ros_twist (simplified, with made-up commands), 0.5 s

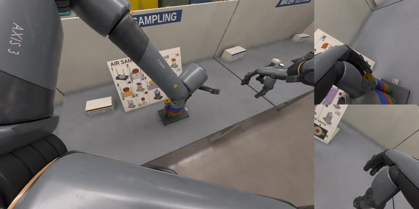R 541 -343 237, 1 0 -100, 93 37 1, 65, tips 17 6 123, 27 88 125, 6 88 125, -13 41 67. L 505 -67 171, 1 0 -100, -100 7 -1, 15, tips 20 -31 123, 25 -63 124, 6 -63 124, -13 -42 57. Base. Camera 121 14 586, 57 12 -81, 20 -98 0

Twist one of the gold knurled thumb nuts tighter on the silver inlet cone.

right_twist: {linear: {x: 0.000, y: 0.000, z: 0.000}, angular: {x: 0.00, y: 0.00, z: 0.00}}
right_gripper: {position: 0.066}
right_thumb: {thumb_x: 0.000, thumb_y: 0.000, thumb_z: 0.000}
right_index: {index_x: 0.000, index_y: 0.000, index_z: 0.000}
right_middle: {middle_x: 0.000, middle_y: 0.000, middle_z: 0.000}
right_ring: {ring_x: 0.000, ring_y: 0.000, ring_z: 0.000}
left_twist: {linear: {x: 0.001, y: 0.000, z: -0.001}, angular: {x: -0.01, y: 0.00, z: 0.58}}
left_gripper: {position: 0.021}
left_thumb: {thumb_x: 0.003, thumb_y: 0.058, thumb_z: 0.022}
left_index: {index_x: 0.002, index_y: -0.034, index_z: 0.010}
left_middle: {middle_x: 0.000, middle_y: -0.033, middle_z: 0.011}
left_ring: {ring_x: 0.000, ring_y: 0.000, ring_z: 0.000}
cmd_vel: {linear: {x: 0.000, y: 0.000}, angular: {z: 0.000}}
